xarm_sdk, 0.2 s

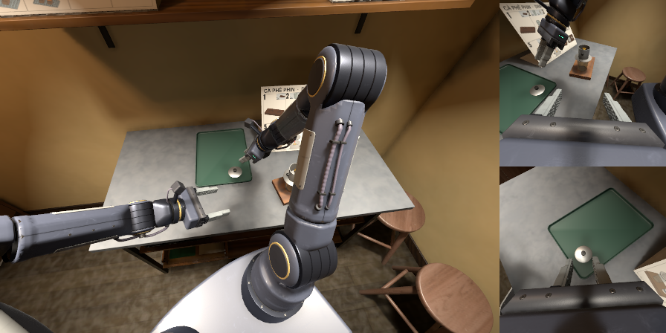R 464 -340 146, 51 29 -81, 50 -87 1, 37. L 333 -149 188, -11 -89 -45, -99 12 0, 79. Base. Camera 33 -45 764, 49 -36 -80, -59 -80 0
right.set_servo_cartesian([463.7, -340.2, 146.4, 179.6, -35.7, 30.2])
right.set_gripper_position(282)
left.set_servo_cartesian([332.6, -148.6, 187.8, -179.8, -63.1, -97.3])
left.set_gripper_position(612)
base.move(0.0, 0.0, 0.0)

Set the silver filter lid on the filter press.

right.set_servo_cartesian([480.4, -330.8, 115.9, 180.0, -39.9, 28.4])
left.set_servo_cartesian([332.6, -137.4, 190.3, -179.8, -62.0, -96.7])
